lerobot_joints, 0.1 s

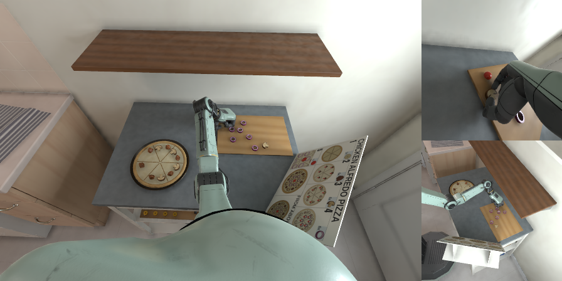R joints -31 34 68 -34 -83 61, 714 257 6, 3 -2 -100, 85 -52 3, 13, tips 22 33 128, 24 77 130, 8 52 86, -13 49 76. Torso joints 660. Base. Head 26 54. Camera 96 32 772, 53 26 -81, 44 -90 0
{"j1.pos": -31.1, "j2.pos": 33.9, "j3.pos": 67.8, "j4.pos": -34.4, "j5.pos": -83.1, "j6.pos": 61.2, "grip.pos": 11, "thumb_x.pos": 22.3, "thumb_y.pos": 32.7, "thumb_z.pos": 128.4, "index_x.pos": 23.7, "index_y.pos": 76.7, "index_z.pos": 130.0, "middle_x.pos": 8.3, "middle_y.pos": 52.4, "middle_z.pos": 85.5, "ring_x.pos": -13.4, "ring_y.pos": 48.9, "ring_z.pos": 75.9, "t1.pos": 660.5, "forward.pos": 0.0, "left.pos": 0.0, "turn_left.pos": 0.0, "pan.pos": 26.1, "tilt.pos": 53.7}

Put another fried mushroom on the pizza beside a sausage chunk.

{"j1.pos": -31.1, "j2.pos": 34.0, "j3.pos": 69.2, "j4.pos": -34.3, "j5.pos": -84.3, "j6.pos": 60.3, "grip.pos": 9, "thumb_x.pos": 22.9, "thumb_y.pos": 34.7, "thumb_z.pos": 128.4, "index_x.pos": 24.3, "index_y.pos": 74.5, "index_z.pos": 129.5, "middle_x.pos": 8.3, "middle_y.pos": 52.4, "middle_z.pos": 81.5, "ring_x.pos": -13.4, "ring_y.pos": 48.9, "ring_z.pos": 73.7, "t1.pos": 660.5, "forward.pos": 0.1, "left.pos": 0.0, "turn_left.pos": 0.0, "pan.pos": 26.0, "tilt.pos": 53.7}
